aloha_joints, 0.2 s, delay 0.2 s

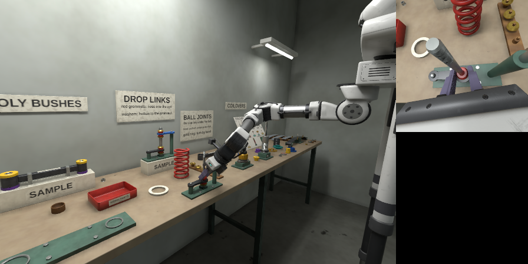R joints 0 88 -107 103 -135 84 107, 690 392 805, 64 5 -77, 9 -100 0, 27. Torso joints 621. Base. Camera 192 983 1119, 67 -73 -15, -74 -68 2
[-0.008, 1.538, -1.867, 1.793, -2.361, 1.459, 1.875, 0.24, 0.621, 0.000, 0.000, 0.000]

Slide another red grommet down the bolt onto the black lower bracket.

[-0.007, 1.537, -1.869, 1.796, -2.362, 1.458, 1.877, 0.38, 0.621, 0.000, 0.000, 0.000]
